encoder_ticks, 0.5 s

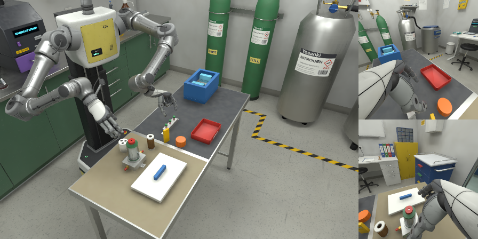R joints 17 53 -2 117 -136 75 -110, 603 -302 229, 26 46 -85, 87 -50 0, 104, tips 9 -10 133, 25 112 135, 7 113 135, -11 113 131. L joints 90 16 -94 74 -119 100 -4, 655 1 168, 49 -2 -87, -4 -100 0, 36, tips 13 -15 134, 17 -87 135, 7 -47 80, -11 -44 71. Torso joints 750. Base. Camera 1392 -815 937, -51 62 -60, 77 64 0
2241,2655,2022,3376,501,2898,793,104,9,-10,133,25,112,135,7,113,135,-11,113,131,3077,2225,978,2890,696,3190,1998,36,13,-15,134,17,-87,135,7,-47,80,-11,-44,71,750,0,0,2048

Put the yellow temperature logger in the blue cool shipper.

2242,2654,2021,3377,500,2899,794,104,9,-10,133,25,112,135,7,113,135,-11,113,131,3046,2102,966,2712,660,3129,1937,37,13,-15,134,16,-88,136,7,-47,80,-11,-44,70,750,0,0,2048
